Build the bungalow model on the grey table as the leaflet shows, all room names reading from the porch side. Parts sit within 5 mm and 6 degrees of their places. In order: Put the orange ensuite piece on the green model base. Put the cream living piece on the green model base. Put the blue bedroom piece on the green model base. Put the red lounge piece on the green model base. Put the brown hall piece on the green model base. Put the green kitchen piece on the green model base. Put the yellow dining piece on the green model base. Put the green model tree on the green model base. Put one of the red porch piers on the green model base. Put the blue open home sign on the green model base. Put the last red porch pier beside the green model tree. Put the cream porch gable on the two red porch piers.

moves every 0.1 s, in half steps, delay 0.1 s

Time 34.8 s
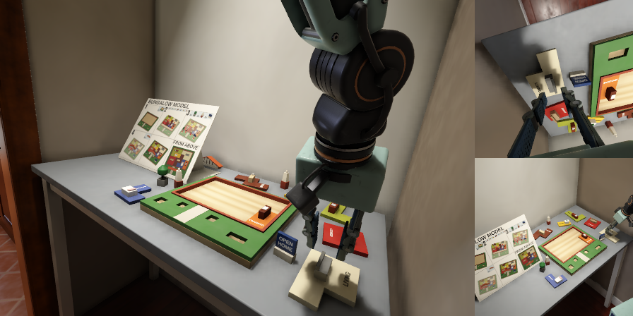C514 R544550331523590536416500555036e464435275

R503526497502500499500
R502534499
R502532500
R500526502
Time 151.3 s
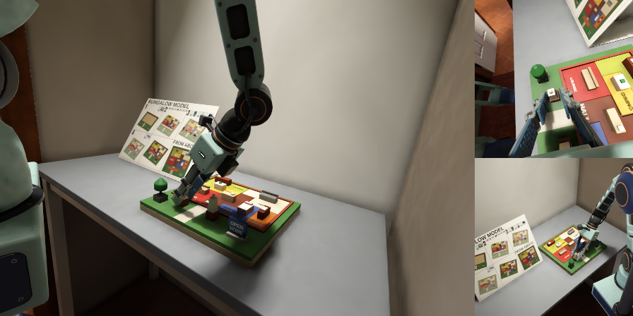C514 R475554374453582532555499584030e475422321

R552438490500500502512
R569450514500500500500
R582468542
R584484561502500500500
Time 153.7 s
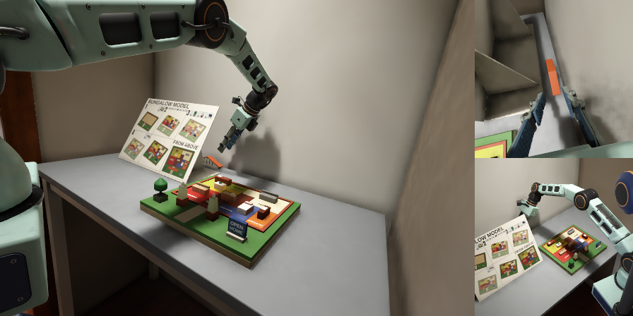C514 R491541471458581540554487583042e478462369

R441524558
R460528538
R478528522
R494518509
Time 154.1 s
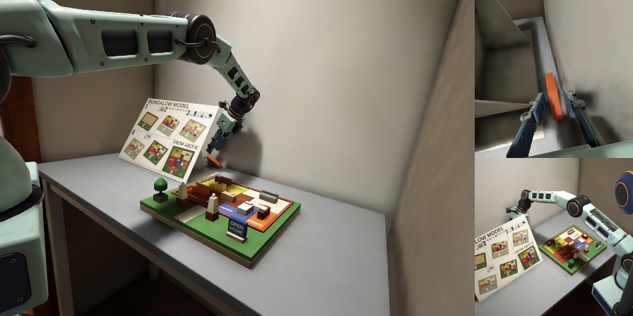C514 R480547482458581541554486583042e472468376

hold
hold
hold
R499510498502500500500
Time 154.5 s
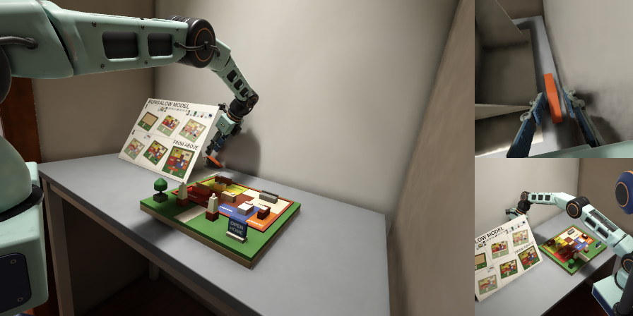C514 R479548483458581541554485583042e472470377

R499522498
R499530498
R498532500
R500526500
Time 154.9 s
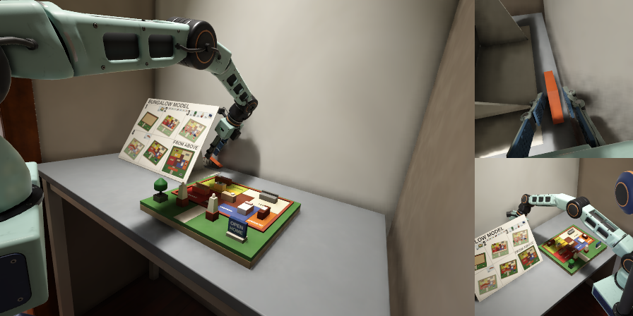C514 R479553482458580542554485583042e472471377

R500520500
hold
R500504500
hold
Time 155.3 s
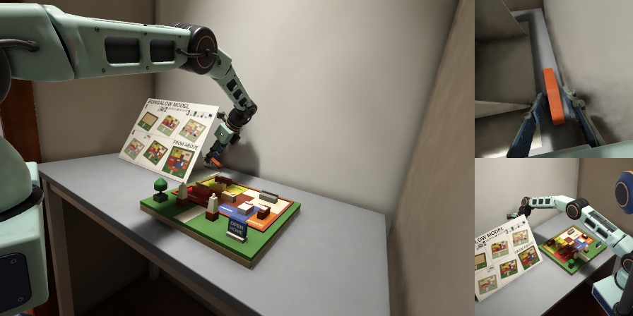C514 R479557482458580542554485583042e473473377

R500500500502502500460
R500500500502502500460
R500500500500500500460
R500500500500500502467
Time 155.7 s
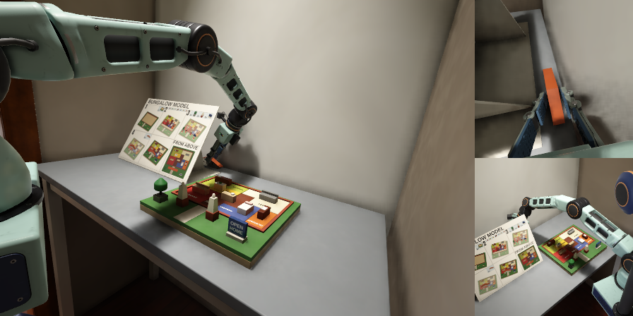C514 R479557482458580543555484582028e473472377

hold
R500500500500500500500
hold
hold
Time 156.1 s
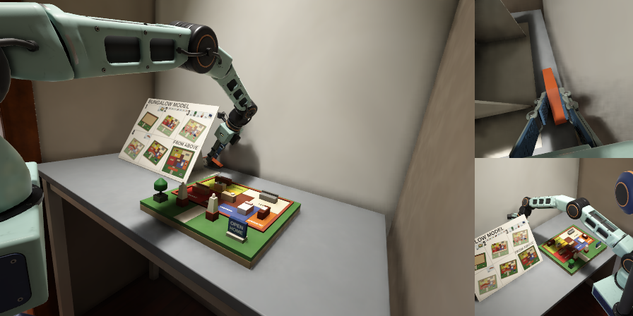C514 R479557482458580543555485582025e473473377

R500480500
R505456497
R515432487
R531422474
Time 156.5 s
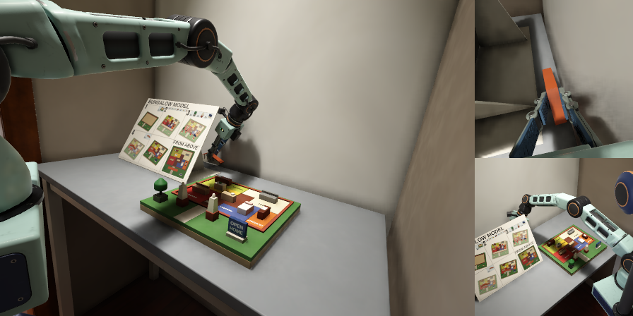C514 R480550482458580543555484582025e473470376

R549424460498500501500
R562436447
R573450437
R576460432
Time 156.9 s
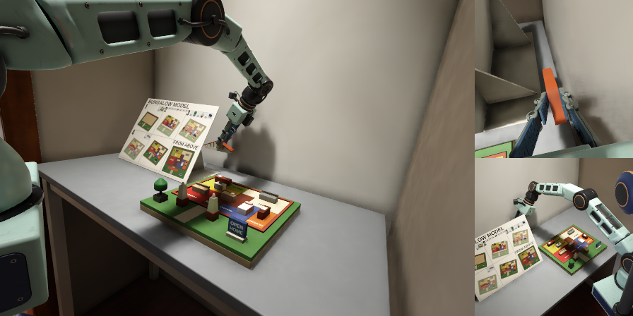C514 R491535472458580543555485582025e476461370

R577470428498500501500
R575476425
R570482420498502500500
R565486417498502500500
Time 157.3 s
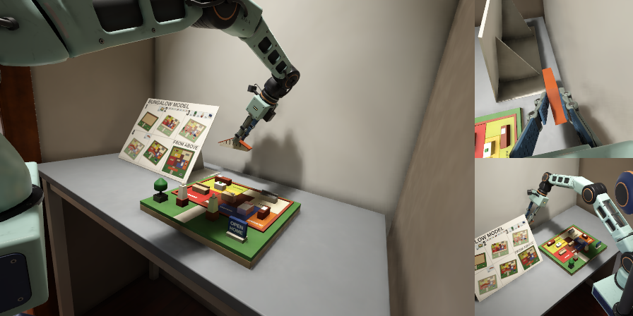C514 R508529456458580542555486582025e483455360

R559490409
R551494405498500501500
R538496400496500501500
R525498397496500501500
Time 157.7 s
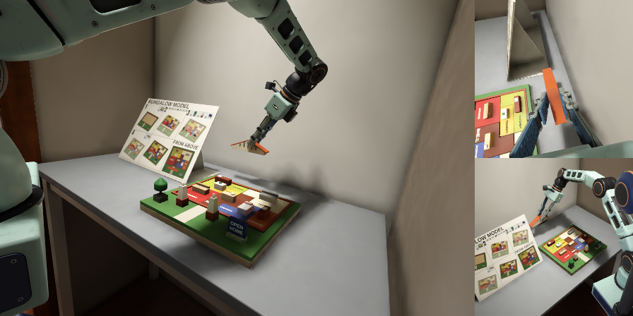C514 R520527436458581542556486581025e488449349

R507498393e497448434
R489498392498500501500
R472498395
R460500400498500501500
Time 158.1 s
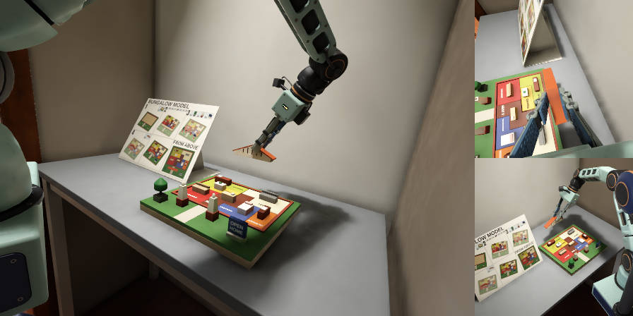C514 R521527413459581542557487581025e487437335

R449498403
R442498408496500501500
R437500413
R432502416
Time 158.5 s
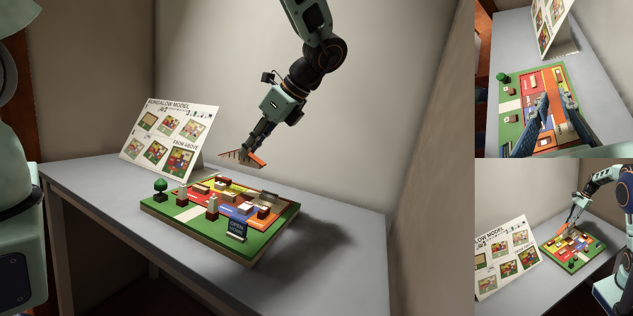C514 R509527392459582541558488581025e478424323

R429506417497500503500
R428510421
R434514431
R442520441
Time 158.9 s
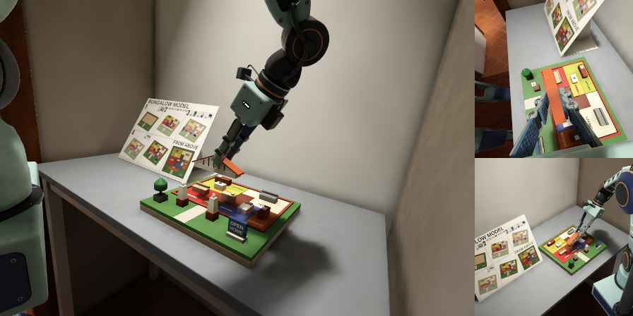C514 R494529374459582541558489580025e465415315

R460526460
R479526476
R492518490
hold
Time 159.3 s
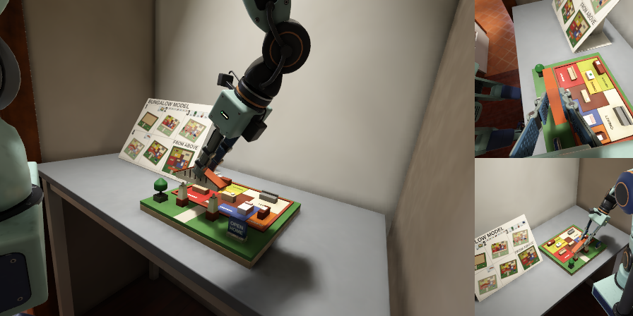C514 R487534366459582540558490581025e461413312

hold
hold
R500502500
R500506498502500500500
R500508498
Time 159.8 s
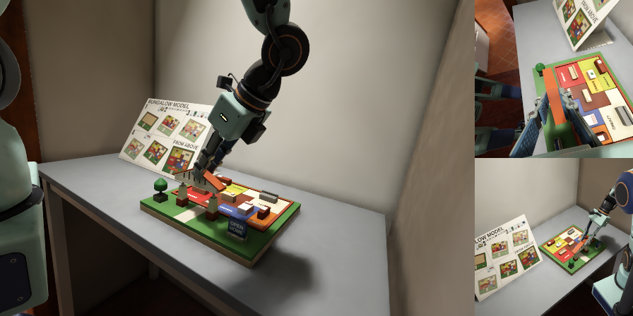C514 R487535366459582540558490581025e461413312

R500510498
R500510500
R500512500
R500512500
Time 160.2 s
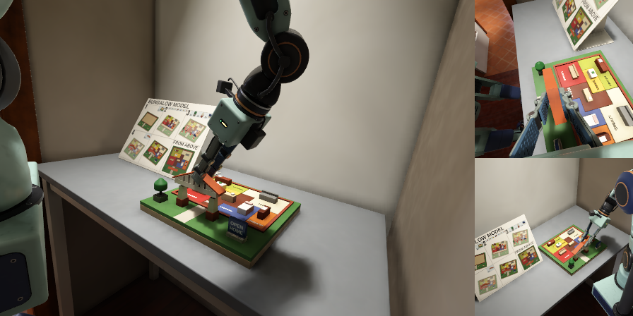C514 R487537366458581540558490581025e463414312

R500510500
R500508500500500498510
R500506500500500498509
hold
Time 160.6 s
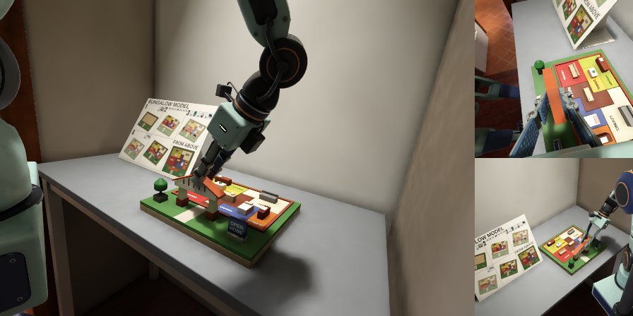C514 R487539365459582541558489581028e465415312

hold
hold
hold
R500482500
R500462500
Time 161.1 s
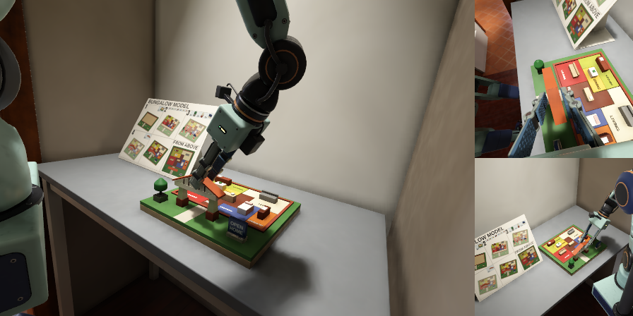C514 R487539366459582541558489581034e465415312

R500440500
R500424500
R500420500
R500426500
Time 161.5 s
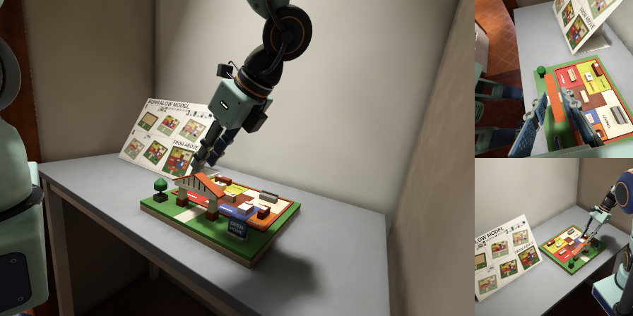C514 R487527366459582541558489581034e456411310

R500444502
R500464502
R500482500
R500494500
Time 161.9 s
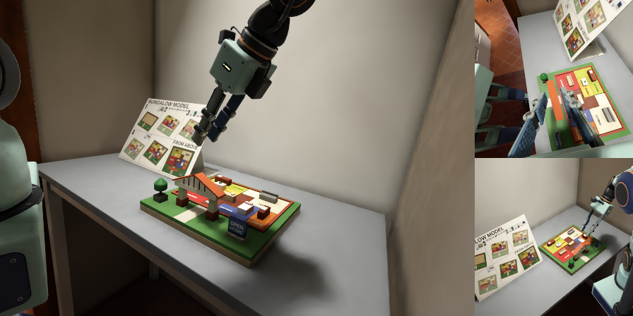C514 R487514366459582541558489581034e448409309

hold
hold
hold
hold
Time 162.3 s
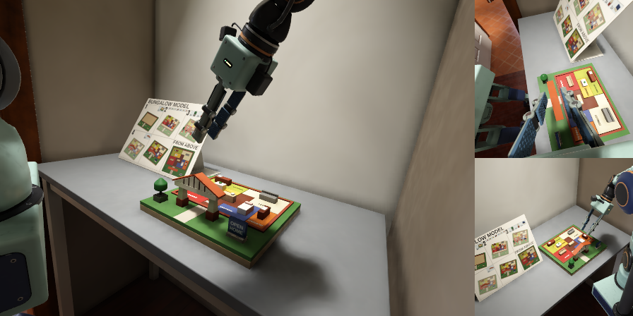C514 R487514366459582541558489581034e448409309

hold
hold
hold
hold
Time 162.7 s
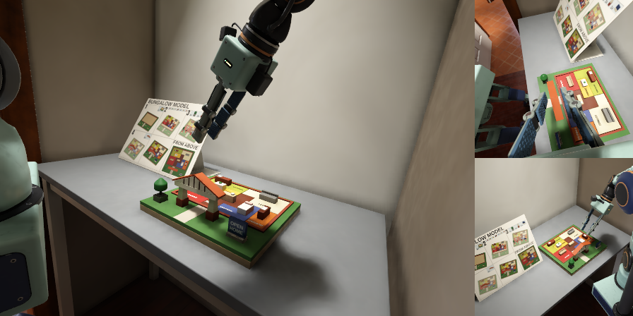C514 R487514366459582541558489581034e448409309

done
